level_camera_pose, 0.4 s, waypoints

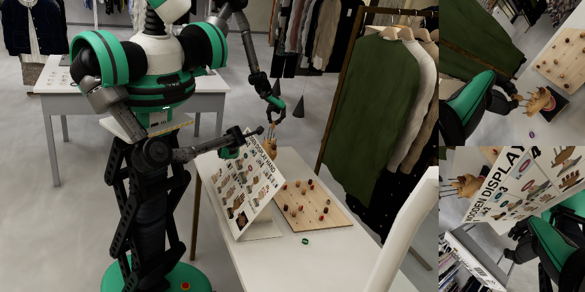R 95 677 1274, -32 12 94, 29 96 -2, 28, tips 15 25 124, 21 69 125, 4 68 125, -12 69 122, -28 71 109. L 313 654 1467, 0 99 12, -100 0 -1, 11, tips 14 -34 124, 23 -59 125, 6 -61 125, -10 -43 56, -22 -42 51. Base. Camera 937, 5 48 88, 100 -10 0
R524669569468512594529596498028t500500500i500500500m500500500r500500500l500500500 L578663617500599512400500499011t500500500i500500500m500500500r500500500l500500500 B500500500

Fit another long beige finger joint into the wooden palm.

L578665617500599512400500498000t500493498i500503499m500504498l501501501
